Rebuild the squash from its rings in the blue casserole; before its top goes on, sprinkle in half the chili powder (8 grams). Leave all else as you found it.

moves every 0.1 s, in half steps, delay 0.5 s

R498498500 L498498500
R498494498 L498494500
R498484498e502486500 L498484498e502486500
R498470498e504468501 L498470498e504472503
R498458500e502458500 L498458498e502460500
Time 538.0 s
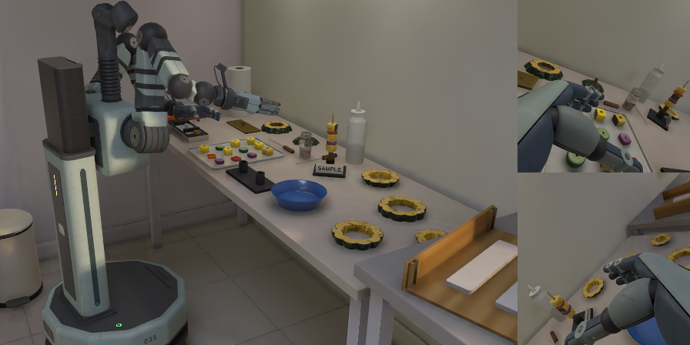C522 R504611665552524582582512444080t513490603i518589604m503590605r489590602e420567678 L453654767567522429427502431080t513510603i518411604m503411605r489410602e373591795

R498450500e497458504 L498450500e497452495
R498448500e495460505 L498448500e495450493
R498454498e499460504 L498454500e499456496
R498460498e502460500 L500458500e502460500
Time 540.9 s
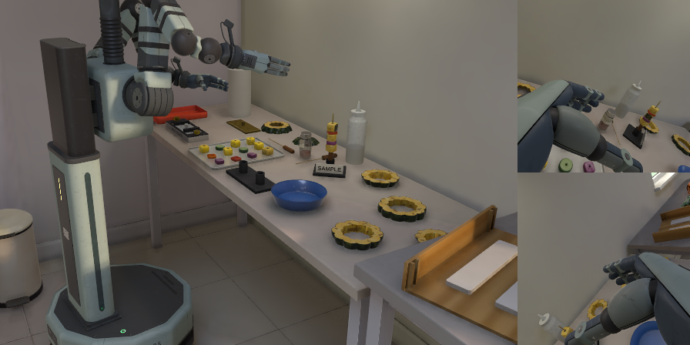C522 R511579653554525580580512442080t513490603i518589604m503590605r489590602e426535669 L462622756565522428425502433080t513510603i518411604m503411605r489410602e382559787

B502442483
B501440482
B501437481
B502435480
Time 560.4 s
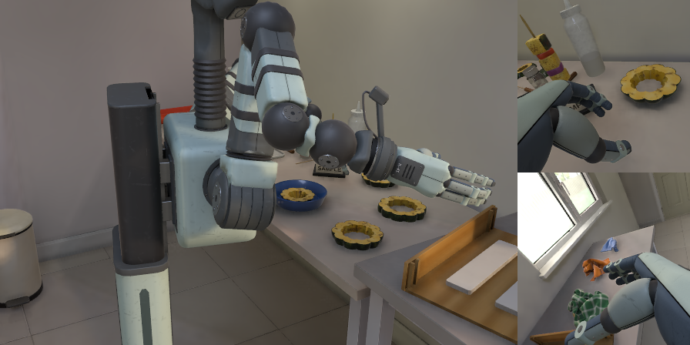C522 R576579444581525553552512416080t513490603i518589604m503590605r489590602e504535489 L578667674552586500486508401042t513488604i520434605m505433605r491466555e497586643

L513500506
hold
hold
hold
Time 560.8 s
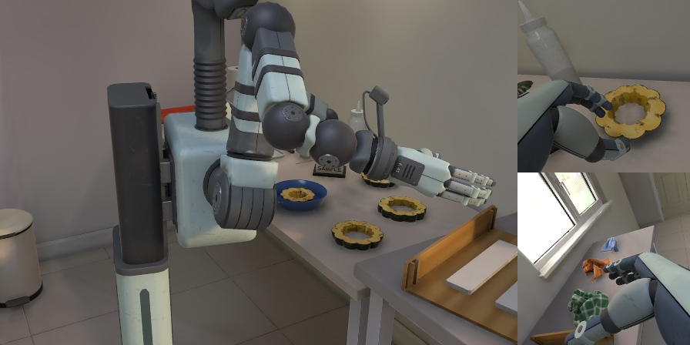C522 R576579444581525553552512416080t513490603i518589604m503590605r489590602e504535489 L594670683553585497479510403040t513487604i520435605m505434605r491466555e508593639

L502508498
L509520497
L517532495
L521540493
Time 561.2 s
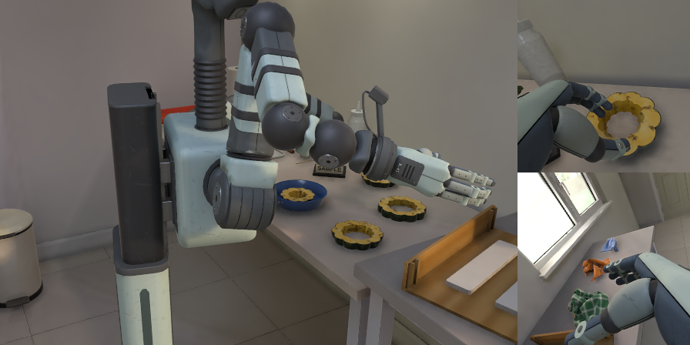C522 R576579444581525553552512416080t513490603i518589604m503590605r489590602e503535489 L598671685554584496478510403040t513487604i520435605m505434605r491466556e512597637

L515542492
L507538495t500499500i500502500m500502500
L503530496i500501500m500501500
L498522498t500493499i499504499m500503499r500500499
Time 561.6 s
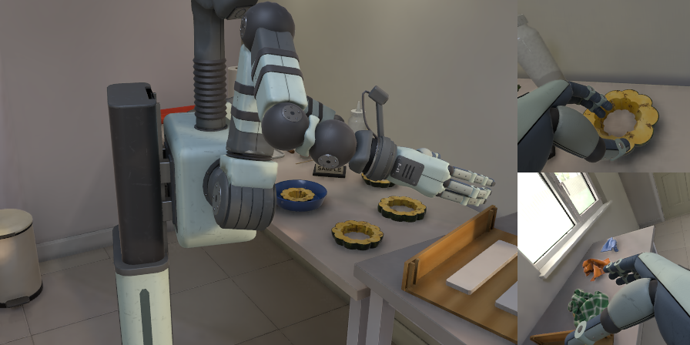C522 R576579444581525553552512416080t513490603i518589604m503590605r489590602e504535489 L601676685554584496478510403040t513487604i520435605m505434605r491466556e515602635

L498510498t500499500i500502500m500501500
Lt500498500
L496506497500500500500t501492499i500504500m500505500r500500499
Lt501487498i499506499m500507499r500500497
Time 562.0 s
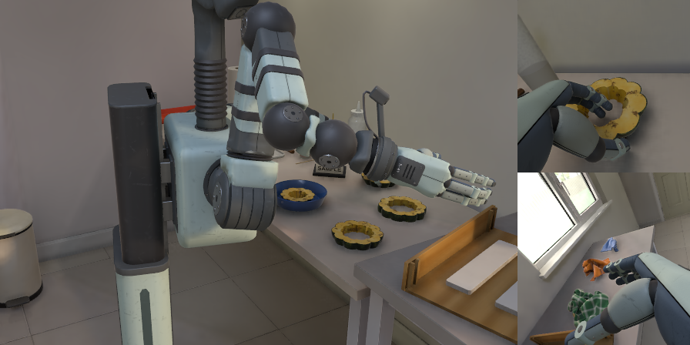C522 R576579444581525553552512416080t513490603i518589604m503590605r489590602e503535489 L603685684554584496478510403038t513486604i520436605m505435605r491466556e518610632

Lt501482496i499510498m500510498
Lt501483495i499509498m500509497
Lt501483494i499508498m500509497r501500498
Lt501483494r501500498
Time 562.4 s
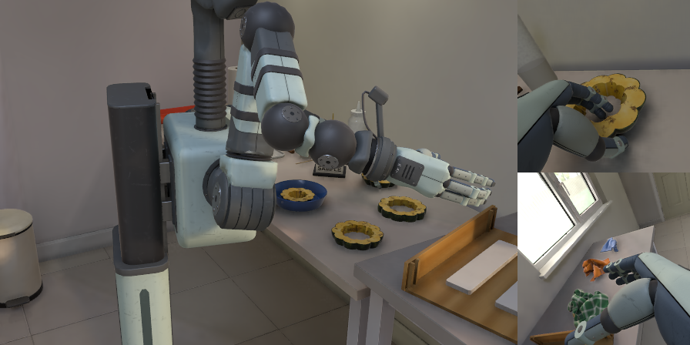C522 R576579443581524553552512416080t513490603i518589604m503590605r489590602e504535489 L603685684554584497478510403034t513484604i520438605m505436605r491466555e519612631

Li500507499
Lr500500498
Lr500500498
Li499507498r500500498
L498502500
L498492500r500500498
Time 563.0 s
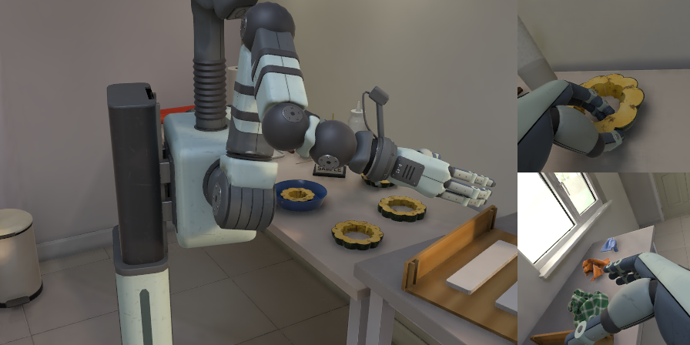C522 R576579443581525553552512416080t513490603i518589604m503590605r489590602e504535489 L603685684554584497478511403018t514476603i519446605m505444604r492466552e519612631

L497478495
L496458485500504498500
L495446469500510498500t501490497i500504499m500506498r500499498
L493448440502518498500t500490497i500506498
L491460416503526496500t500488497i500507498m499508498
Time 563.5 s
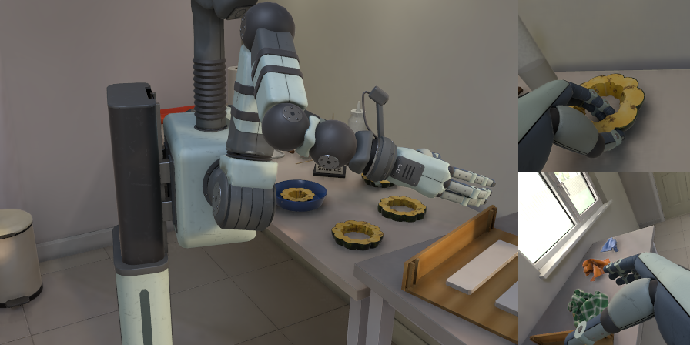C522 R576579443581525553552512416080t513490603i518589604m503590605r489590602e504535489 L603685684554584497478511403018t514476603i519446605m505443604r491466550e519612631

L491468401503530496500t500486496i499509497m499509497r500499499
L492468398505532497500t500485495
L494468396505534497500t500483495i499511497m500511496
L492470396503534496500e481472505
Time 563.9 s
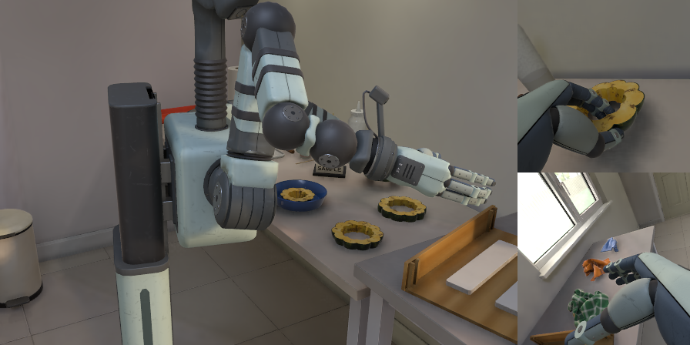C522 R576579444581525553552512416080t513490603i518589604m503590605r489590602e503535489 L603676676554584493470511405017t515474603i519445605m506443605r491465548e514599635

L492470398503532494500e483476503
L492468398505532495500e490476498
L492470398505532497500
L494470396503532496500
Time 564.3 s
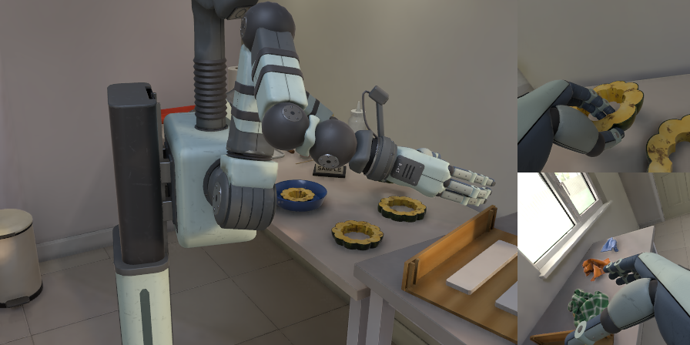C522 R576579444581525553552512416080t513490603i518589604m503590605r489590602e503535489 L601670657554583484452515414017t515474603i519445605m505444605r491464547e509590637

L494470396503532496500
L492470398505532495500
L492472398505532495500
L494472396503534496500
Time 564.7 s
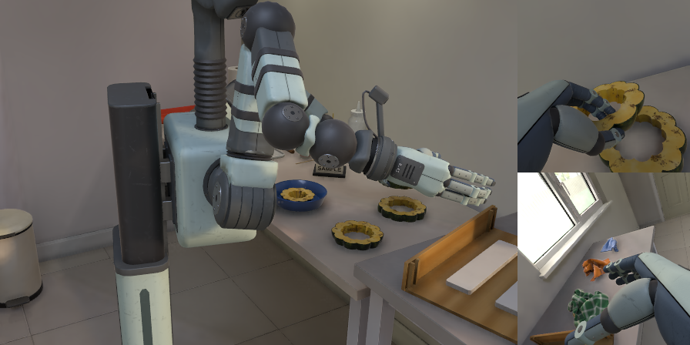C522 R576579444581525553552512416080t513490603i518589604m503590605r489590602e504535489 L599663631550582472430519431016t515474604i520445605m505444605r491464547e505582637

L494472396503534496500
L493472398505532497500
L493472404505530497500
L493476416503526496500e515492480
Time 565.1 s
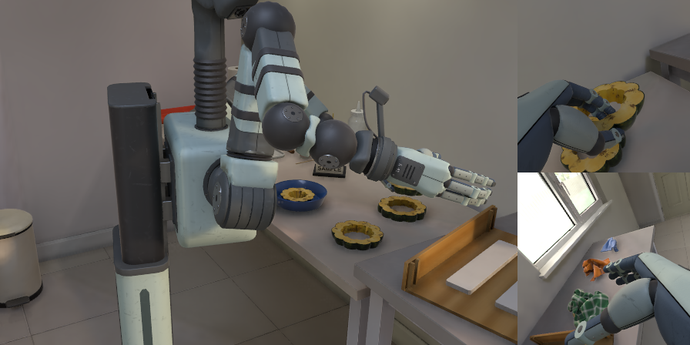C522 R576579444581525553552512416080t513490603i518589604m503590605r489590602e504535489 L598658611546581464418523448016t515474604i520445605m505444605r491464547e506578635

L495482439501518496500
L495490465500512498500
L497494483
hold
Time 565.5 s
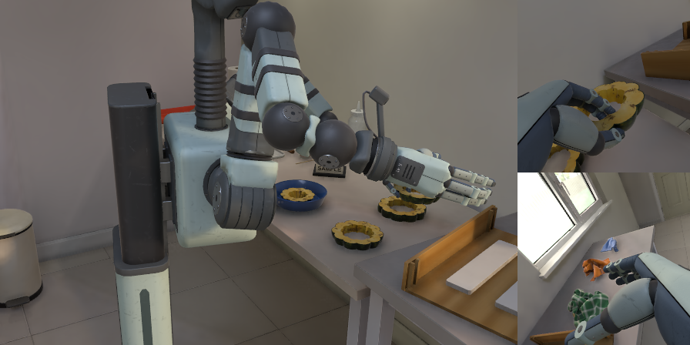C522 R576579444581525553552512416080t513490603i518589604m503590605r489590602e504535489 L596652588537582456408526470016t515474604i520446605m505444605r491464547e509574629

L498498500500500498500
hold
L498498502
Lt499483494
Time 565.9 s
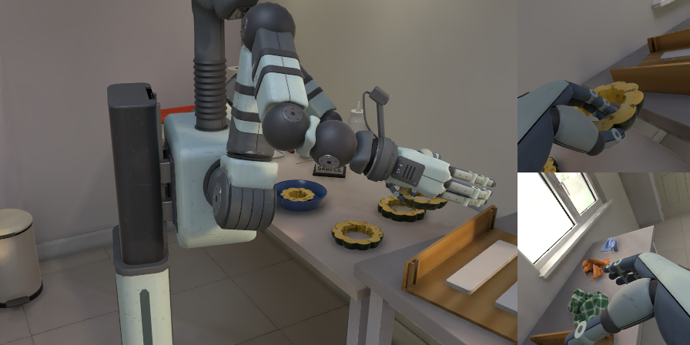C522 R576579443581525553552512416080t513490603i518589604m503590605r489590602e504535489 L595649576533582452406528483016t515474604i520446605m505444605r491464547e512572626

hold
hold
L498498502
hold
hold
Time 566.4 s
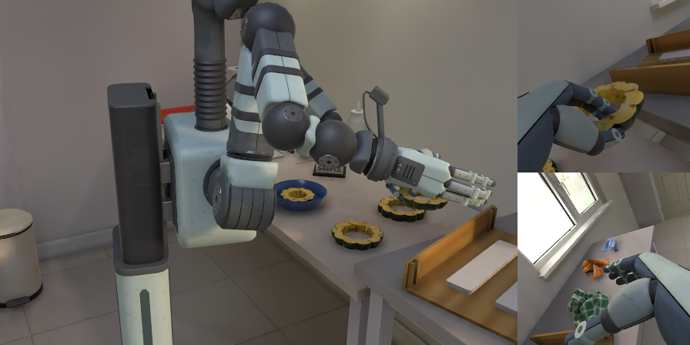C522 R576579444581525553552512416080t513490603i518589604m503590605r489590602e504535489 L595649576533581452406528483016t515474604i520446605m505444605r491464547e512572626

hold
B500500503
B500501510
B500502522
B500503533
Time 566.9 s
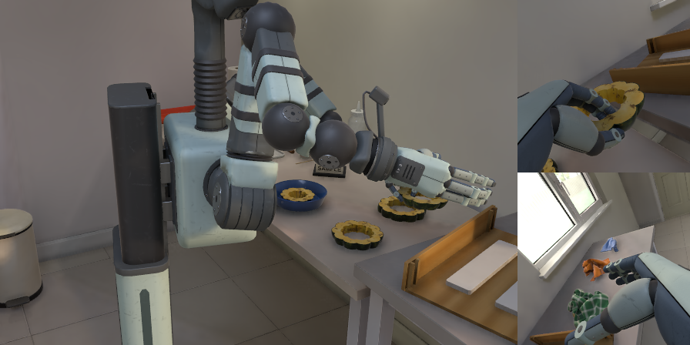C522 R576579444581525553552512416080t513490603i518589604m503590605r489590602e504535489 L595649576533581452406528483016t514474604i520446605m505444605r491464547e512572626

B500504543
B501504552
B501505561
B500505567
B500506572
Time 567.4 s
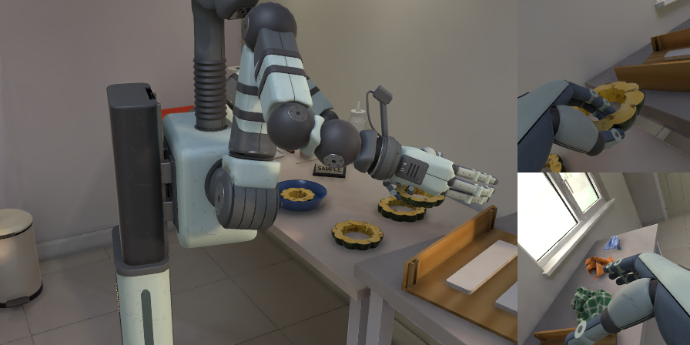C522 R580579449578525557556512418080t513490603i518589604m503590605r489590602e505535493 L592649582535582454407528478016t514474604i520446605m505444605r491464547e505572629

B500506575
B500506576
B500506576
B501506574
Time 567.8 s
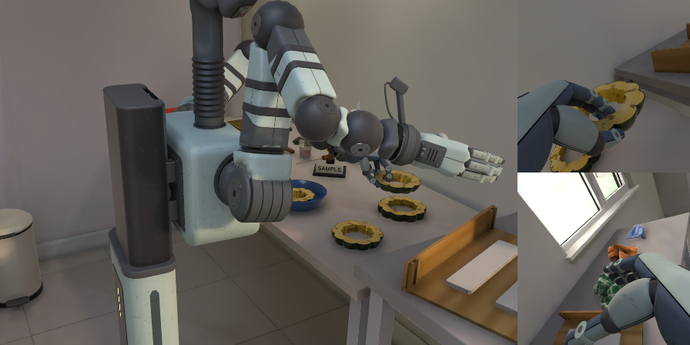C522 R589579468569525568567512427080t513490603i518589604m503590605r489590602e509535500 L582649602542581460411528465016t514474604i520446605m505444605r491464547e491572635

B501506570
B500506564
B500505557
B500504549
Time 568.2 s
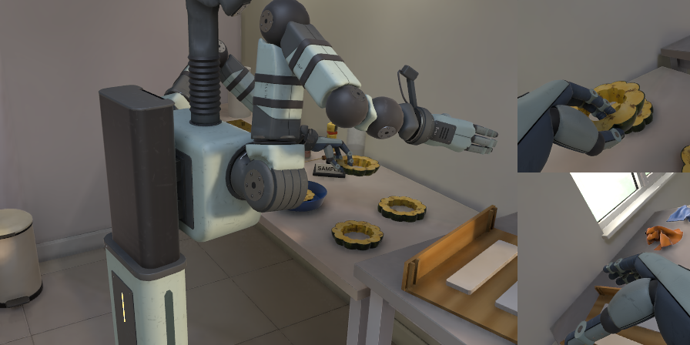C522 R597579501552525582582512444080t513490603i518589604m503590605r489590602e512535513 L560649630550581470421528446016t514474604i520446605m505444605r491464547e464572641

B500503540
B500502529
B500501518
hold
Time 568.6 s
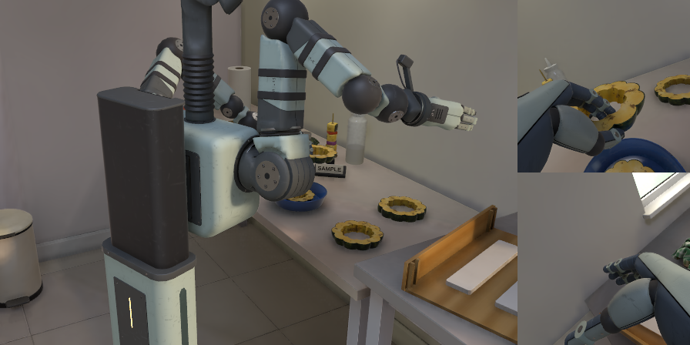C522 R597579536531525592593512465080t513490603i518589604m503590605r489590602e512535529 L531649652555581483436528428016t514474604i520446605m505444605r491464547e432572640

hold
hold
hold
hold
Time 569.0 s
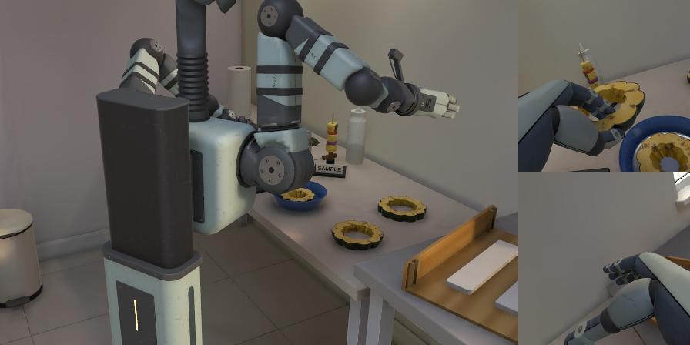C522 R595579552521525595596512476080t513490603i518589604m503590605r489590602e511535534 L516649660557581489445528422016t514474604i520446605m505444605r491464547e421572638

L502506490
L507516481t499484495m499511495
L515530468502500498500
L523540459503502496500
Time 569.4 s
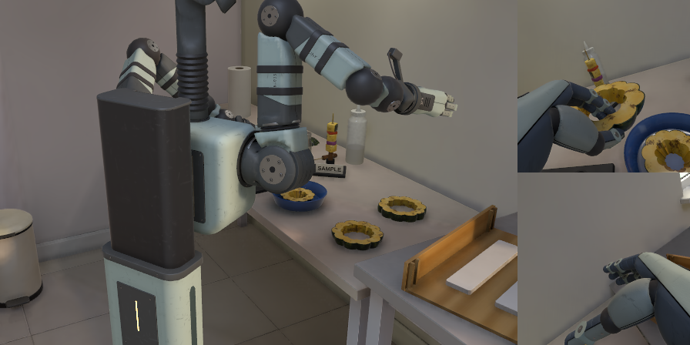C522 R595579553520525595596512476080t513490603i518589604m503590605r489590602e511535534 L515649660557581489445528421016t514474604i520446605m505444605r491464547e421572637

L525546453
L523548453
L521550455502500498500
L519548458503502496500
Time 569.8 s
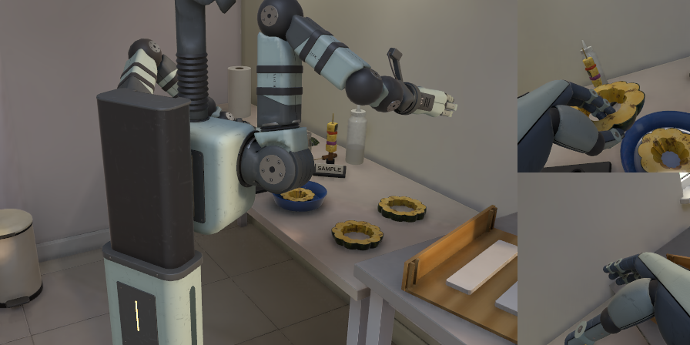C522 R595579553520525595596512476080t513490603i518589604m503590605r489590602e511535534 L516652658557581490445529421016t514474604i520446605m505444605r491464547e424574639

L513544470
L507540483
L503536490
L501532494
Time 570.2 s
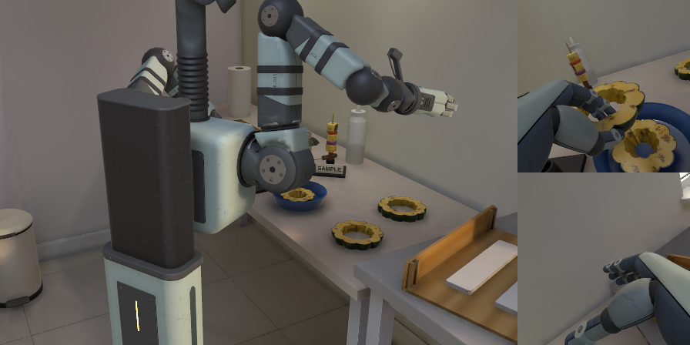C522 R595579553520525595596512476080t513490603i518589604m503590605r489590602e511535534 L522663648558581490445530422016t514475604i520446605m505445605r491464547e434582641

L498526498
L498520500
L498510500
hold
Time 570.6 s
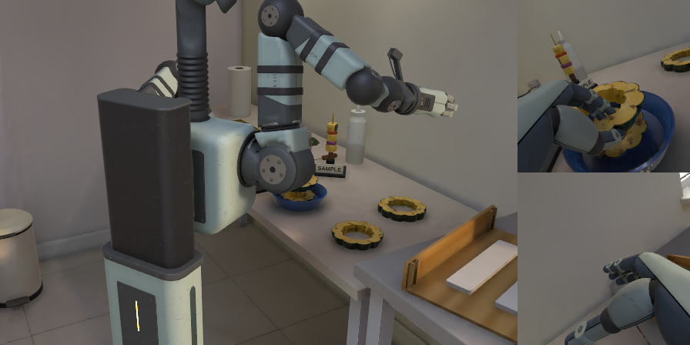C522 R595579553520525595596512476080t513490603i518589604m503590605r489590602e511535534 L525672643559580490445531423016t514475604i520446605m505445605r491464547e438589642

hold
hold
hold
Ri501500500r500493501
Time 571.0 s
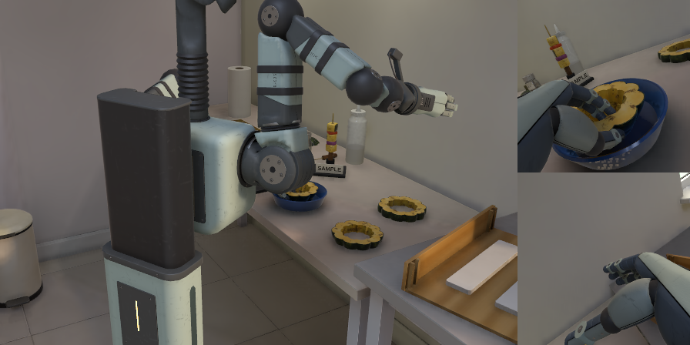C522 R595579553520525595596512476080t513490603i518589604m503590605r489590602e511535534 L525678642559580490445531423016t514474604i520446605m505445605r491464547e441595643

Rm501500500r500468497
Ri502500500m502500500r501447476
Rr502454458
Rr501475461
Rr501494477
hold
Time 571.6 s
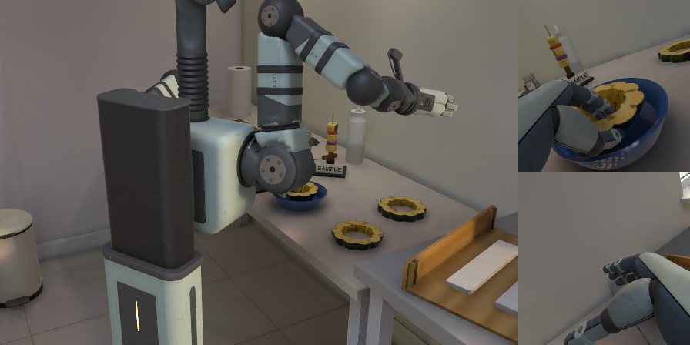C522 R595579553520525595596512476080t513490603i518589604m503590605r489579603e511535534 L525678642559580490445531423016t514474604i520446605m505445605r491464547e441595643

Rr501500495
Rr500501496 Lt499492498i499505499m500505498
Lt500499500i500501500m500501500
Lt500501500i500499500m500499500
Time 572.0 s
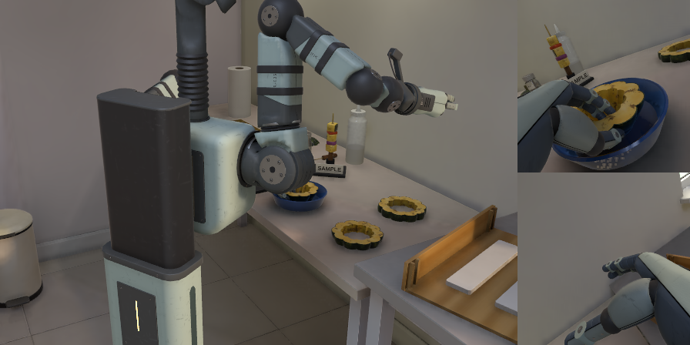C522 R595579553520525595596512476080t513490603i520589604m505590605r491533561e511535534 L525678642559580490445531423016t514474604i520446605m505445605r491464547e441595643

hold
Lt500501500i500499500m500499500
hold
Lt499502500i500498500m500499500
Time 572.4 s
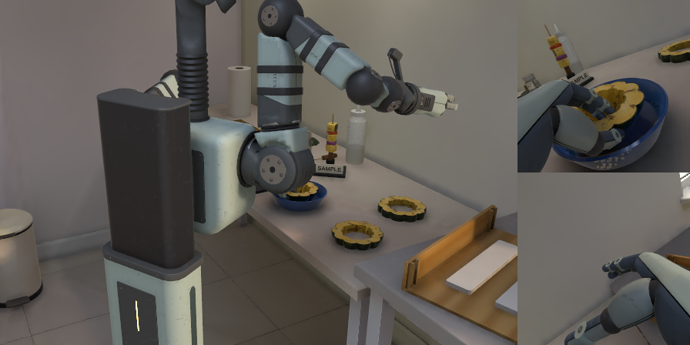C522 R595579553520525595596512476080t513489603i520589604m505590605r492534556e511535534 L525678642559580490445531423017t514475604i519445605m505444605r491464547e441595643

Lt499503500
Lm500499499
Lt499503500
L498494498m499500500
L495486493i500501500
L493472491
L493460491t500499500m500501500
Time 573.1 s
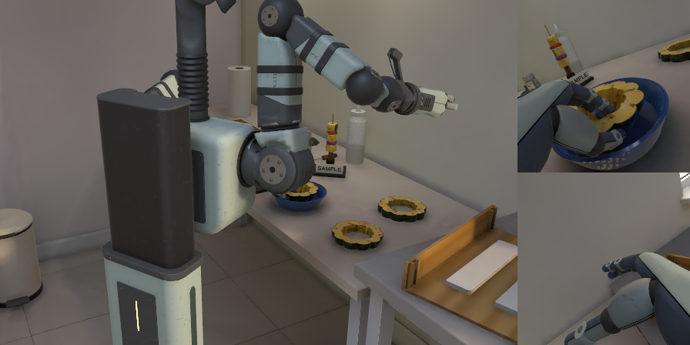C522 R595579553520525595596512476080t513489603i520589604m505590605r491534555e511535534 L525679642559580490445531423022t515477604i520442605m505442606r491464547e441595643

L487450494498496500500t499500500i500499500m501500500r500501504
L478442501494492499500
L464434509490486498500t499501500r500501504
L449430516488478498500r500501504
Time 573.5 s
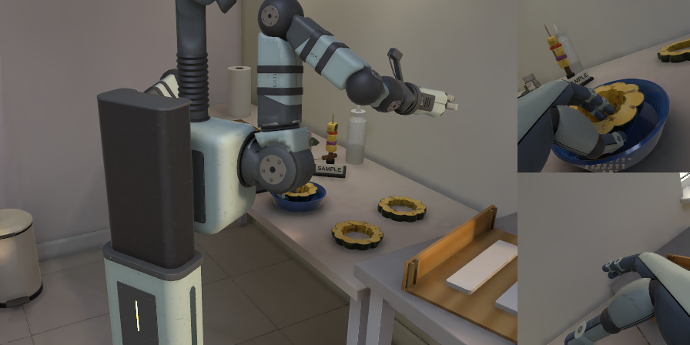C522 R595579553520525595596512476080t513489603i520589604m505590605r491534555e511535534 L525678641559580490444531423024t514479604i520442605m504441605r491464547e441594643

L440428519484474496500r500501504
L438428521483472495500
L436428522482472497500
L436428522484472498500r500500501
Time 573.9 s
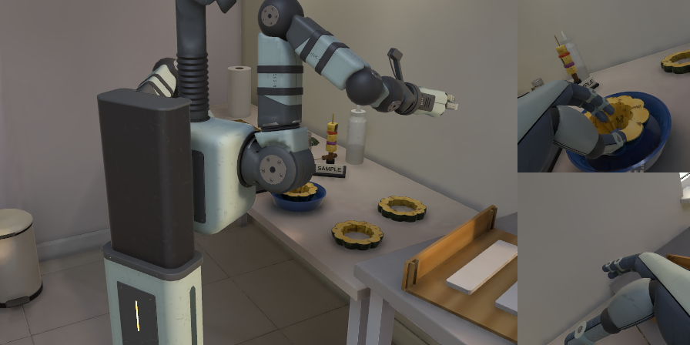C522 R595579553520525595596512476080t513489603i520589604m505590605r491534555e511535534 L521666641560579490448529420024t513479604i520442605m505442605r491465550e432581641

L436428521482472497500e437446450
L438428521482472497500e436452446
L440432521484474498500
L447440518486476498500
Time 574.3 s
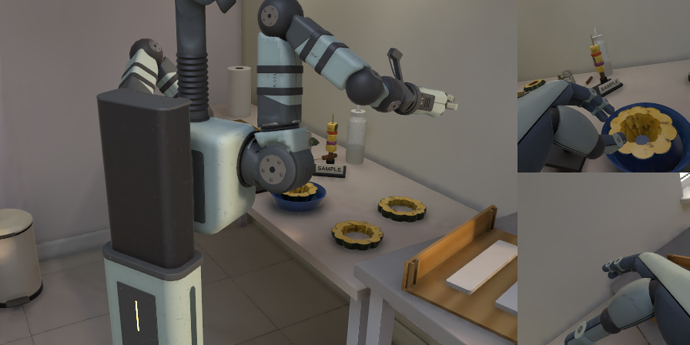C522 R595579553520525595596512476080t513489603i520589604m505590605r491534555e511535534 L510652645563577493464521409025t513479604i520442606m505442605r491466554e421571637

L459454514488480498500
L474468508492488499500e473496480
L485482504496494499500e481504495
Le494502499
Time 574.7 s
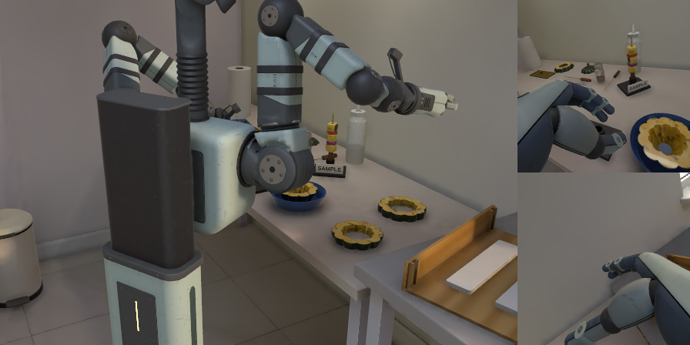C522 R595579553520525595596512476080t513489603i520589604m505590605r491534555e511535535 L494634651566575497487508401025t513479604i520442605m505442605r491466555e402556622

hold
hold
hold
hold
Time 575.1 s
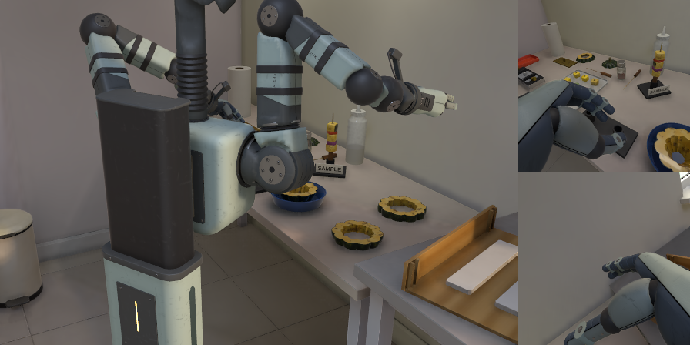C522 R595579553520525595596512476080t513489603i520589604m505590605r491534555e511535535 L486625654568574499499500400025t513479604i520442606m505442605r491466555e395554617

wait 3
R500500498
R502508500498500502500
R508520503495500503500
R513534506491498507500e518500499 L500500498
